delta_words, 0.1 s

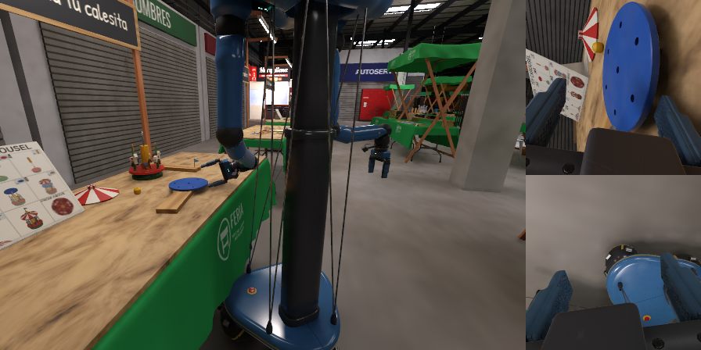R 615 352 1240, 0 100 0, 24 0 -97, 94. L -270 342 1133, -95 28 -17, 27 96 5, 94. Base. Camera 1168, 0 28 96, 100 -1 0

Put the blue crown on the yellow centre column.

R right 0 L left 10 down 2 near 2 tipaway 0
